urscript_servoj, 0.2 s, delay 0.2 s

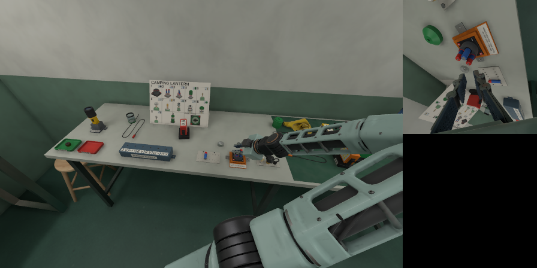R joints 104 47 59 131 -3 -1 71, 432 -271 106, 68 5 -73, -57 66 -49, 21. Torso joints 347. Base. Camera -3 103 691, 69 -28 -66, -38 -92 0
servoj([1.8167, 0.8119, 1.0353, 2.2938, -0.0505, -0.0090, 1.2417])
rq_move(216)
set_torso([0.347])
set_base([0.000, 0.000, 0.0000])

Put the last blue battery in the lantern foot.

servoj([1.3012, 0.5771, 0.7514, 2.4316, 0.0155, -0.3636, 0.7621])
set_base([0.000, 0.000, -0.0001])
